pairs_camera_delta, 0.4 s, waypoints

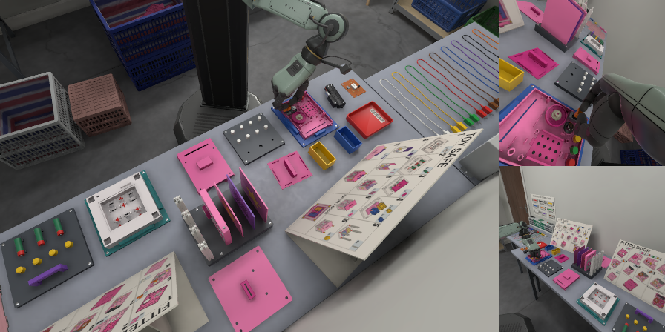R 122 -195 908, -1 45 89, -87 43 -23, 0, tips 22 43 129, 25 67 131, 8 53 76, -14 51 68. Base. Camera 770, 1 -45 -89

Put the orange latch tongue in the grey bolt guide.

position x=+0 y=+3 z=+5 rotation rx=-0.9 ry=+1.3 rz=-0.7 thumb thumb_x=+1 thumb_y=+7 thumb_z=-3 index index_x=+1 index_y=-6 index_z=-3 middle middle_x=+0 middle_y=+0 middle_z=+0 ring ring_x=+0 ring_y=+0 ring_z=+0 | base forward=+0 left=+0 turn_left=+0.0
